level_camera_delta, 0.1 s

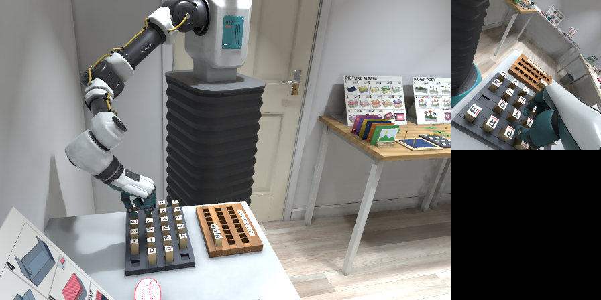R -184 512 705, 4 100 2, 97 -4 26, 10, tips 15 29 124, 15 64 125, 7 43 74, -10 40 66, -21 39 60. Base. Camera 578, 3 41 91, 100 -7 0

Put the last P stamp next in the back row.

R480511500499500499501t500499500i499501500m500500500r500500500l500500500 B500500500
